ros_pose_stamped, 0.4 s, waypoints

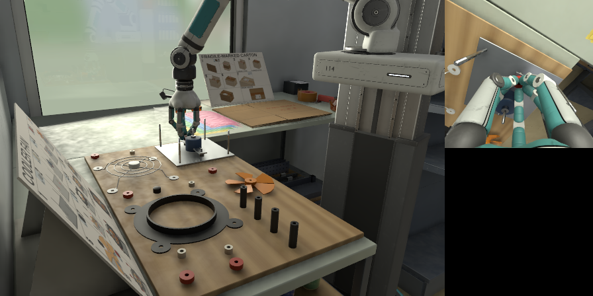R 340 -477 886, 0 0 -100, -74 67 0, 13, tips 0 -14 147, 14 -4 147, 8 12 147, -8 12 147, -23 -11 152. Base. Camera 1072 445 1243, -66 -67 -33, -71 70 1
pose: {position: {x: 0.3400, y: -0.4765, z: 0.8865}, orientation: {x: -0.407, y: 0.913, z: 0.002, w: 0.000}}
gripper: {position: 0.0129}
thumb: {thumb_x: 0.0000, thumb_y: -0.0144, thumb_z: 0.1469}
index: {index_x: 0.0138, index_y: -0.0044, index_z: 0.1467}
middle: {middle_x: 0.0084, middle_y: 0.0119, middle_z: 0.1465}
ring: {ring_x: -0.0085, ring_y: 0.0117, ring_z: 0.1466}
little: {little_x: -0.0233, little_y: -0.0115, little_z: 0.1519}
base: {forward: 0.0000, left: 0.0000, turn_left: 0.000}

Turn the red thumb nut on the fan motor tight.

pose: {position: {x: 0.3398, y: -0.4765, z: 0.8878}, orientation: {x: -0.737, y: 0.676, z: 0.001, w: 0.001}}
gripper: {position: 0.0126}
thumb: {thumb_x: 0.0000, thumb_y: -0.0142, thumb_z: 0.1469}
index: {index_x: 0.0133, index_y: -0.0041, index_z: 0.1472}
middle: {middle_x: 0.0079, middle_y: 0.0119, middle_z: 0.1468}
ring: {ring_x: -0.0089, ring_y: 0.0115, ring_z: 0.1463}
little: {little_x: -0.0138, little_y: -0.0047, little_z: 0.1469}
